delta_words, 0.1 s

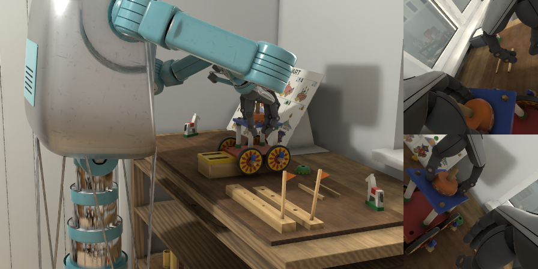R 163 383 1685, 3 100 0, 82 -2 57, 21, tips 15 29 124, 21 65 125, 4 65 125. L 169 373 1828, 1 100 0, -95 1 30, 54, tips 15 -12 124, 22 -81 126, 4 -80 125. Base. Camera 1307, 0 23 97, 100 -2 0

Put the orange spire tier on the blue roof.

R right 0t500500500i500499500m500501500 L down 1 open 8t500505500i500496500m500496500 B500500500
